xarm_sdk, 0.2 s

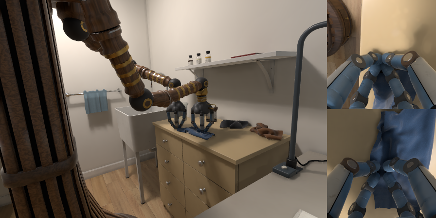R 686 -36 165, 0 0 -100, -70 71 0, 16, tips 0 -18 179, 18 0 179, 0 18 179, -18 0 179. L 600 119 168, -1 0 -100, 60 80 -1, 6, tips 0 14 179, 10 1 179, 1 -12 179, -9 1 179. Base. Camera 0 -781 494, 48 86 -18, 86 -50 -7
right.set_servo_cartesian([686.0, -36.4, 165.4, -179.9, -0.2, -135.4])
right.set_gripper_position(69)
right.move_thumb(0.0, -17.5, 178.8)
right.move_index(17.7, -0.2, 178.7)
right.move_middle(0.2, 17.9, 178.6)
right.move_ring(-17.5, -0.2, 178.5)
left.set_servo_cartesian([600.1, 118.9, 167.5, -179.6, -0.1, 142.8])
left.set_gripper_position(25)
left.move_thumb(0.0, 13.6, 178.9)
left.move_index(9.9, 1.0, 179.4)
left.move_middle(0.7, -11.8, 179.3)
left.move_ring(-9.3, 0.6, 178.6)
base.move(0.0, 0.0, 0.0)

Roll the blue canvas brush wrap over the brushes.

right.set_servo_cartesian([686.0, -36.4, 164.7, -180.0, -0.2, -135.4])
right.set_gripper_position(71)
right.move_thumb(0.0, -18.3, 178.8)
right.move_index(17.5, -0.1, 179.1)
right.move_middle(0.2, 17.7, 179.0)
right.move_ring(-17.7, -0.3, 178.8)
left.set_servo_cartesian([600.1, 118.7, 167.5, -179.6, -0.1, 142.8])
left.set_gripper_position(0)
left.move_index(8.9, 2.0, 179.4)
left.move_middle(3.7, -11.8, 179.3)
left.move_ring(-10.8, 3.1, 179.6)
base.move(0.2, -0.1, 0.0)
